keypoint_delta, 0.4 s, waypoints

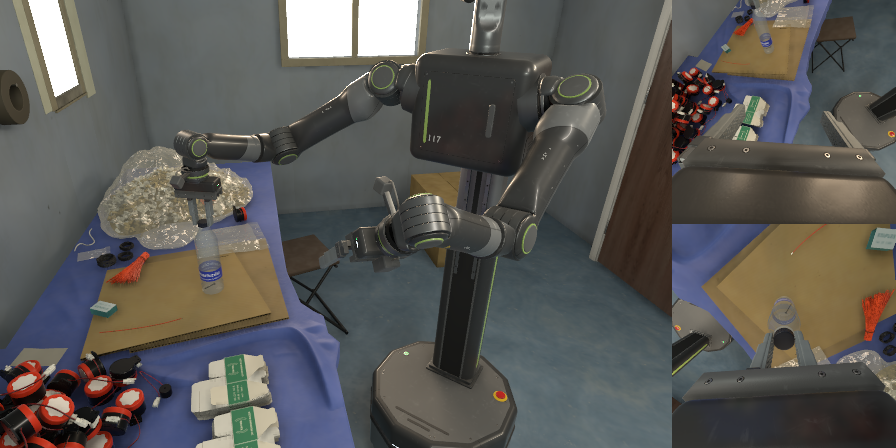R -357 544 1085, 0 100 0, -99 0 15, 29. L 32 441 717, -47 67 57, 86 22 46, 110. Camera 786, 0 46 89, 100 0 0

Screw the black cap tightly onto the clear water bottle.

R533460482472499499530499484 L500499501499502499500501498
